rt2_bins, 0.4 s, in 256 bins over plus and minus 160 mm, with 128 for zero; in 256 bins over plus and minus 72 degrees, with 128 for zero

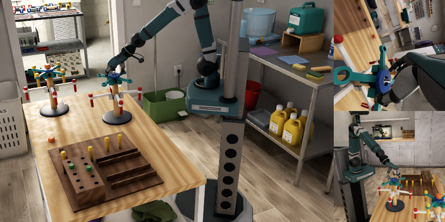R 553 54 272, 28 -36 -89, 78 62 0, 48, tips 15 4 124, 15 90 125, 7 44 74. Base. Camera -40 1785 978, 15 -88 -46, -98 -17 0

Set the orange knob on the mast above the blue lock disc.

0 129 128 166 128 128 128 173 128 138 128 128 118 128 128 128 128 128 128 128
